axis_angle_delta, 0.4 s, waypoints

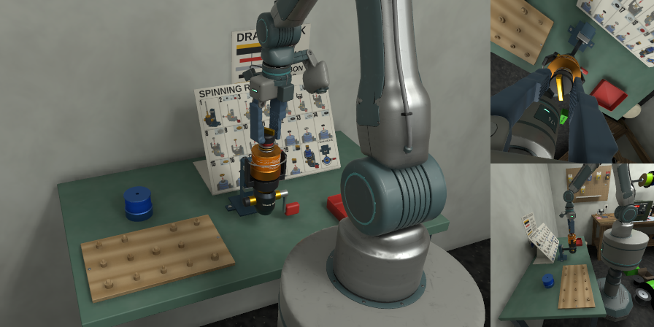R 430 153 271, 0 0 -100, 59 -80 0, 36. Base. Camera -631 266 836, 85 -4 -52, -3 -100 2

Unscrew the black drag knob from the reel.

position: 0.7 1.4 0.0; rotation: 0.00 0.00 1.00 51.4; gripper: 2.7
base: 0.0 0.0 0.0
